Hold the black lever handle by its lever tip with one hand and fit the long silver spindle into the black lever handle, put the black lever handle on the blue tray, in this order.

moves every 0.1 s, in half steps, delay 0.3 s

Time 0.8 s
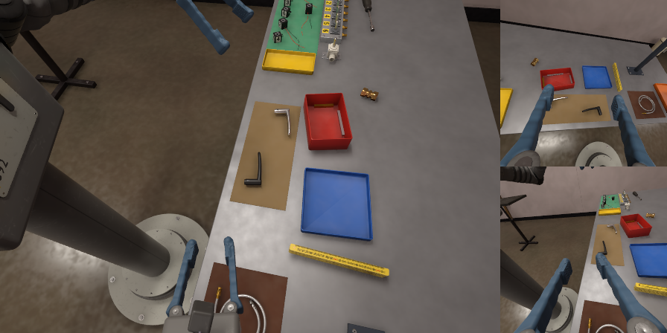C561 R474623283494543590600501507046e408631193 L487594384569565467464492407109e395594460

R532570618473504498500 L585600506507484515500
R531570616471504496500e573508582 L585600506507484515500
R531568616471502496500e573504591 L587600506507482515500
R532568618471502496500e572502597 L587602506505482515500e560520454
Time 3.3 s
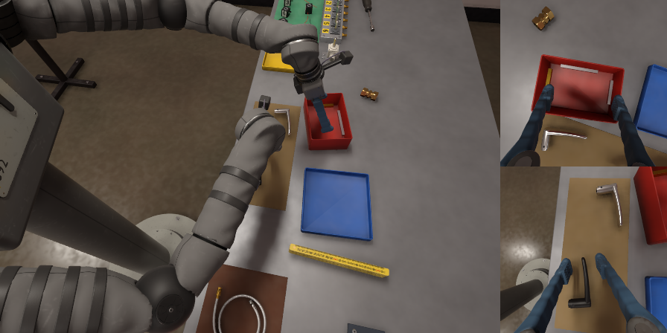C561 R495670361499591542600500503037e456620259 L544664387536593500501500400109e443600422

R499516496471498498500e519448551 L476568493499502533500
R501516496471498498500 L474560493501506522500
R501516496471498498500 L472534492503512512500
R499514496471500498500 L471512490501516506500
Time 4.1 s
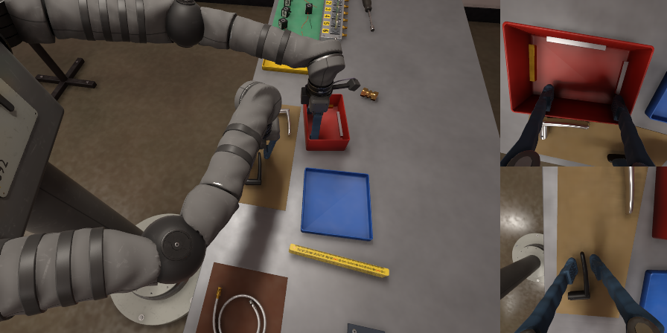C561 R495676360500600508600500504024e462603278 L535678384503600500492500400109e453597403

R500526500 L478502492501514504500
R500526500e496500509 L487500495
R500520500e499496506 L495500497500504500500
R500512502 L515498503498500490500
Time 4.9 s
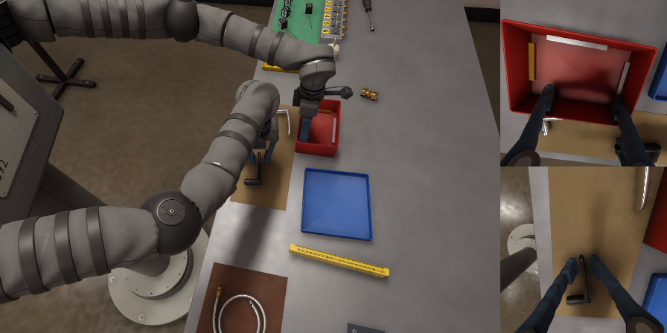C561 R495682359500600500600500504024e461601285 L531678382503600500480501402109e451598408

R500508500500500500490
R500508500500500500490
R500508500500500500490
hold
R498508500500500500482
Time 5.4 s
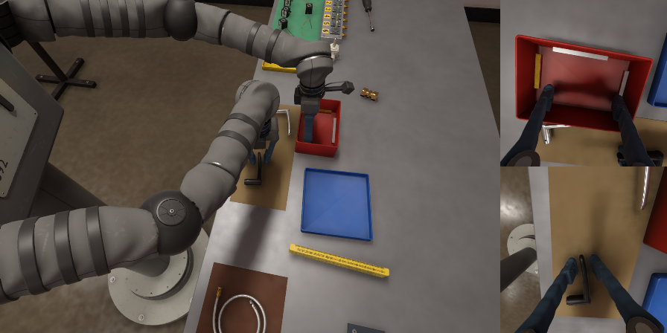C561 R495682359500600500600500504024e461601285 L534678383510599498480500402109e450599411

hold
hold
hold
R500506500
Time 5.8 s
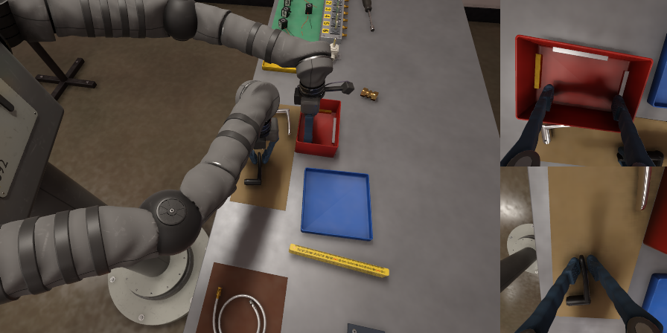C561 R495682359500600500600500504014e461601285 L534678383510599498480500402109e450599411

hold
hold
R500504500
R500502500
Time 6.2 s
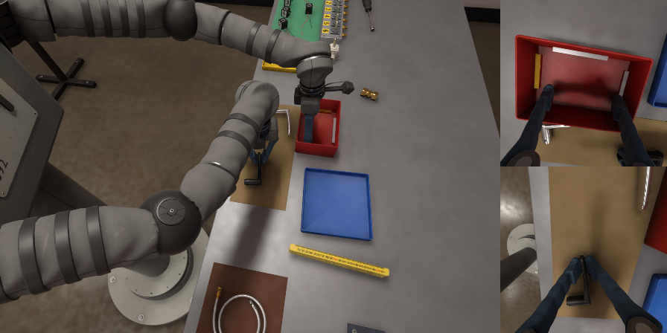C561 R495682359500600500600500504008e461601285 L534678383510599498480500402109e450599411

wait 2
L523502501499500496500
L547502502498500492500
L579504504497500486500
L591504503496500482500
L576508502
L549512500
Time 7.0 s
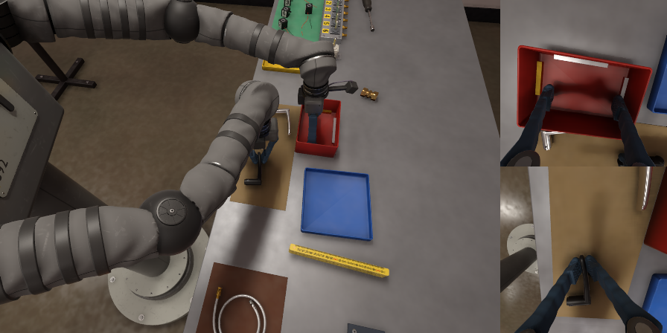C561 R495682359500600500600500504008e461601285 L539678384512599498480500402109e451599408

L522514499
L508516500
L504512501
L502510502
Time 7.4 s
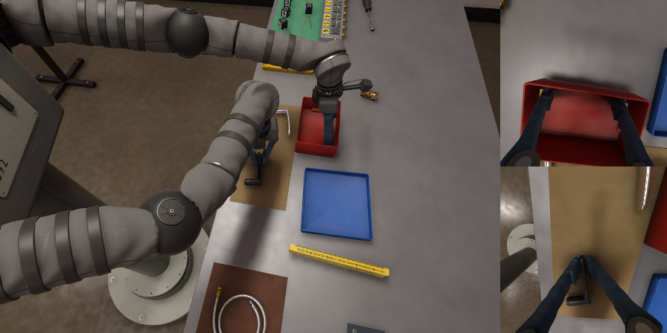C561 R495682359500600500600500504008e461601285 L550680384519598496480499402109e457596389

hold
hold
hold
L500504500500500500490
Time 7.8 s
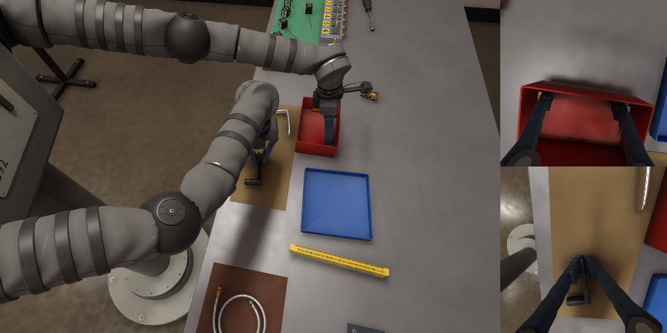C561 R495682359500600500600500504008e461601285 L551681384519598496480500402109e458596386

L500504500500500500490
L500504500500500500490
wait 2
L498506500500500500492
hold
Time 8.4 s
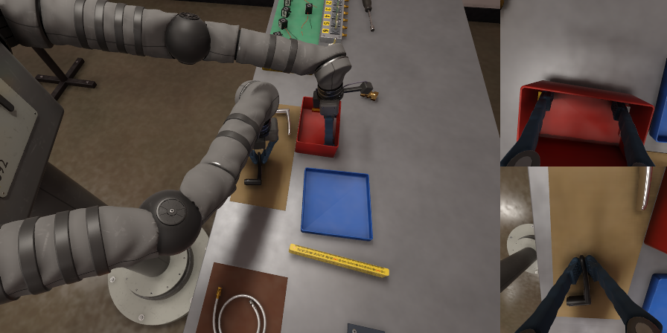C561 R495682359500600500600500504008e461601285 L551681384519598496480500402099e458596385

hold
hold
hold
L498506502
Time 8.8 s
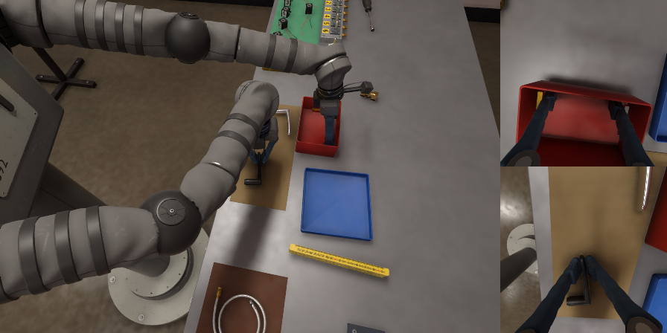C561 R495682359500600500600500504008e461601285 L551681383519598496480500402096e458596386

L497502503
L489498504
L471498508
L453498510
L437500512
L429498511
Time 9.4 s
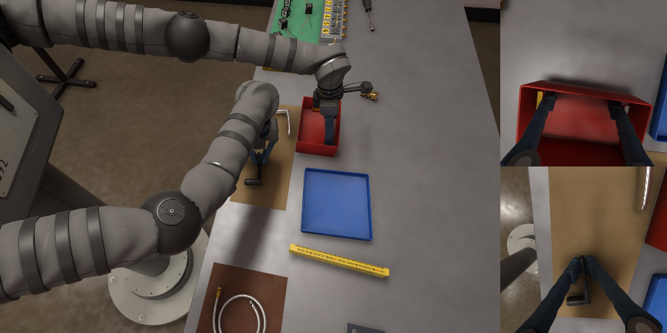C561 R495682359500600500600500504008e461601285 L551681384519598496480500402096e457597389

L431500511
L441500511e458516570
L459502507
L478500505498500500512
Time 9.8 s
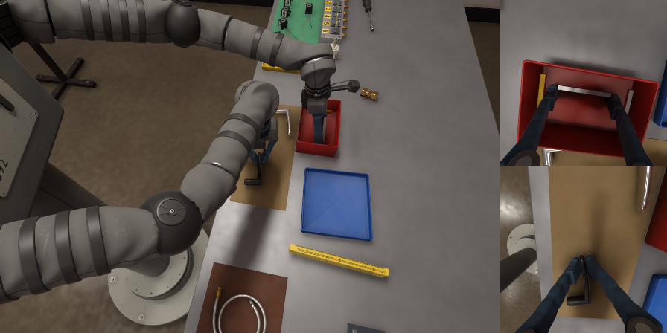C561 R495682359500600500600500504008e461601285 L542681386520598497480501402096e450601409

hold
L498500500
hold
hold
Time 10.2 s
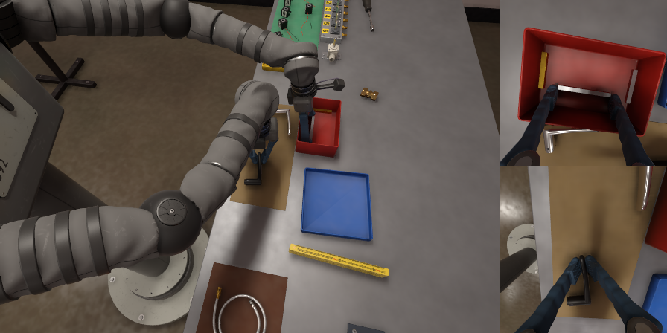C561 R495682359500600500600500504008e461601285 L533681387520598496480500402096e444603419

hold
L500498500501500504500
L498488500503500516500
L500478498506502529500
L511478485507514533500
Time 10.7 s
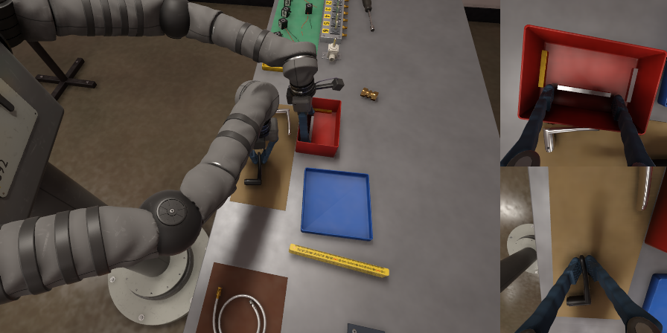C561 R495682359500600500600500504008e461601285 L533681387520598496480500402108e444603419

L521484473508524527500
L519492475505524515500
L511496485504514507500
hold
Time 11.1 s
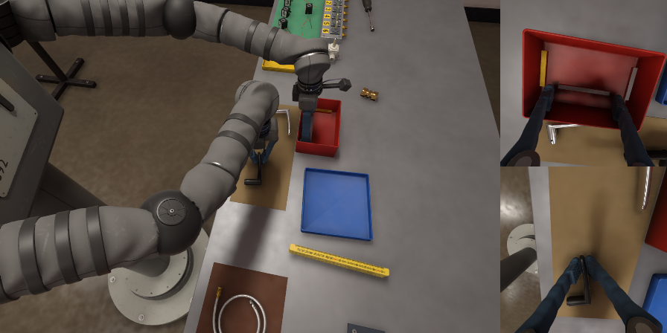C561 R495682359500600500600500504008e461601285 L534678387507600498478500402108e450598411

L500500500500500500460
L500500500500500500460
L500500500500500500460
L500500500500500500460
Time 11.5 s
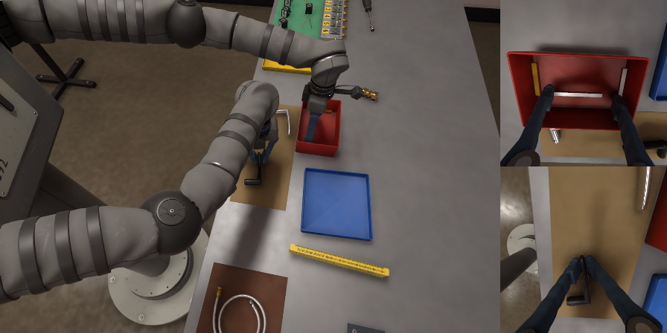C561 R495682359500600500600500504008e461601285 L536677383500600500468500405108e456595398

L500500500500500500460
L500500500500500500461
L500502500
hold
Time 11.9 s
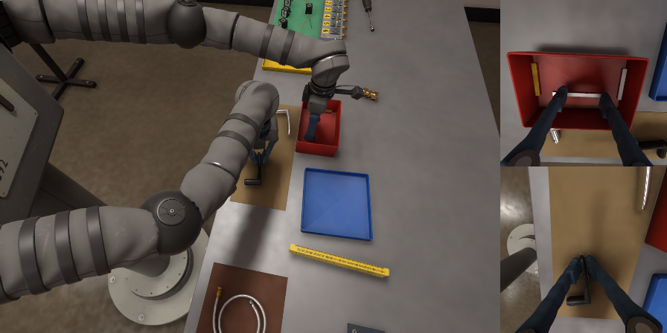C561 R495682359500600500600500504008e461601285 L536677383500600500468500405054e456595398

L500500500500506500500
L500500500500534500500
L500500500500570500500
L500500500500602500500
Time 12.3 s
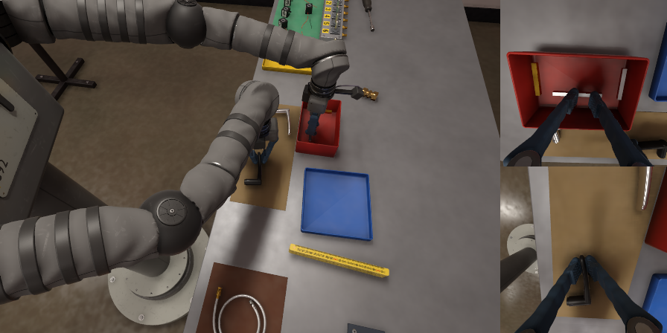C561 R495682359500600500600500504008e461601285 L536677383500600500468500405020e456595398

L500500500500618500500
L500500500500624500500
L500500500500624500500
L500500500500620500500
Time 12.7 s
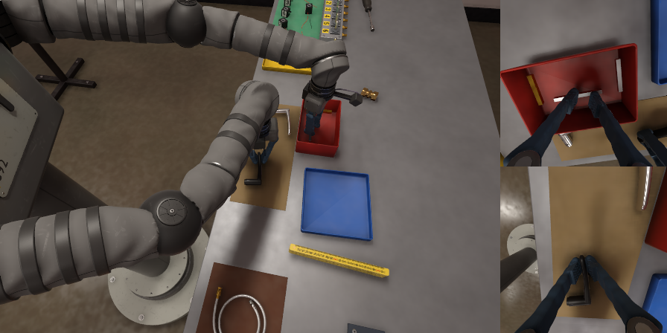C561 R495682359500600500600500504008e461601285 L536677383500600500433500426020e456594398

L500500500500610500500
L500504502500582500500
L500506502500552500500
L500506500498524500500
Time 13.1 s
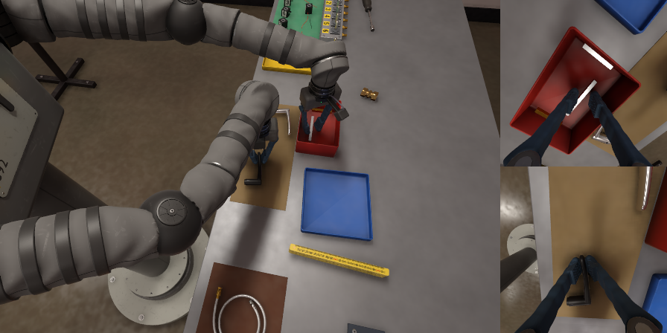C561 R495682359500600500600500504008e461601285 L536677383500600500402500480020e456593398

hold
hold
hold
L498512500
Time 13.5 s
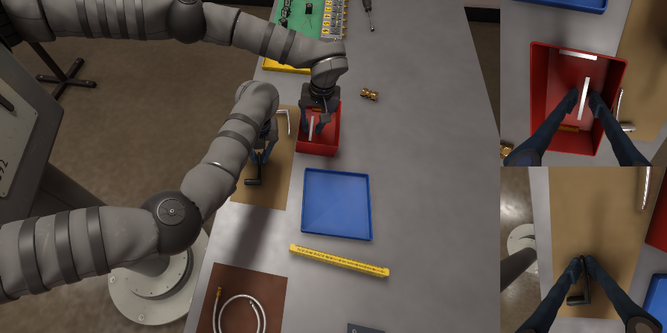C561 R495682359500600500600500504008e461601285 L536678383500600500402500519020e456592398

L498522500
L498526500
L500522500
L500514500
